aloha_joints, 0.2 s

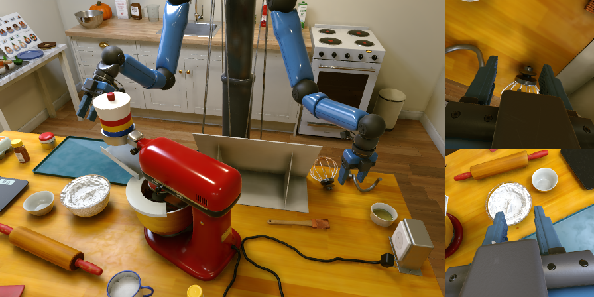R joints 9 20 112 0 -83 0, 662 -304 301, 74 -11 -66, -15 -99 0, 40. L joints 44 33 70 -1 -105 -15, 464 585 115, -5 -2 -100, 48 -88 0, 60. Torso joints 838. Base. Camera 1364 421 837, -76 -26 -60, -33 94 1
[0.761, 0.570, 1.216, -0.016, -1.838, -0.260, 0.64, 0.151, 0.351, 1.951, 0.003, -1.452, -0.002, 0.42, 0.838, 0.000, 0.000, 0.000]

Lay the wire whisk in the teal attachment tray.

[0.692, 0.634, 0.972, -0.086, -1.917, -0.247, 0.64, 0.150, 0.351, 1.951, 0.003, -1.452, -0.002, 0.42, 0.838, 0.000, 0.000, 0.000]
